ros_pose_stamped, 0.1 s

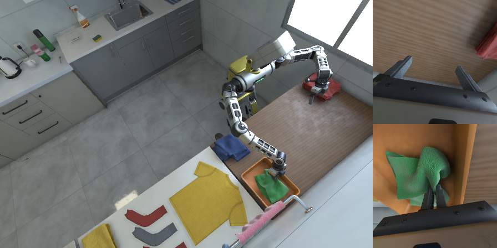R 641 -296 52, 30 -15 -94, -1 99 -16, 8. L 409 290 201, 26 1 -97, -1 100 0, 109. Base. Camera 662 -808 1345, -49 17 -86, 54 83 -14
right_pose: {position: {x: 0.6415, y: -0.2955, z: 0.0520}, orientation: {x: -0.019, y: 0.985, z: -0.079, w: 0.152}}
right_gripper: {position: 0.0077}
left_pose: {position: {x: 0.4089, y: 0.2899, z: 0.2008}, orientation: {x: -0.007, y: 0.991, z: 0.002, w: 0.131}}
left_gripper: {position: 0.1094}
base: {forward: 0.0000, left: 0.0000, turn_left: 0.000}

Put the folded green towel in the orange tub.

right_pose: {position: {x: 0.6420, y: -0.2921, z: 0.0420}, orientation: {x: -0.021, y: 0.985, z: -0.089, w: 0.145}}
right_gripper: {position: 0.0046}
base: {forward: 0.0000, left: 0.0001, turn_left: 0.000}
